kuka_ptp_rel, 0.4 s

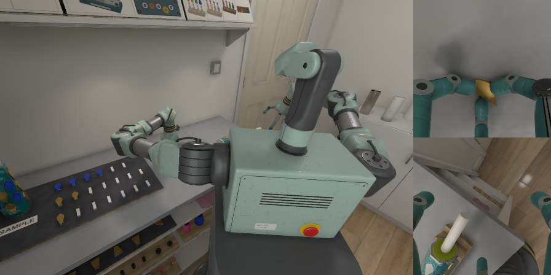R joints 101 23 -118 47 -78 70 -42, 726 -208 136, 29 24 -93, -71 -59 -37, 139, tips 0 -77 147, 67 39 146, -67 38 146. L joints 63 55 -65 87 -141 111 -88, 515 396 1, 0 0 -100, 17 -99 0, 21, tips 0 20 132, 15 -9 133, -15 -10 132. Torso joints 333. Base. Camera -335 196 659, 84 0 -54, 3 -100 5

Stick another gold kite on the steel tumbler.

R: GRIP(139.3)
L: PTP_REL {A1 5.07, A2 -0.03, A3 -2.00, A4 1.75, A5 0.58, A6 4.24, A7 -3.80}
L: GRIP(5.7)
L: SET_middle({middle_x -0.8, middle_y 1.1, middle_z -0.2})
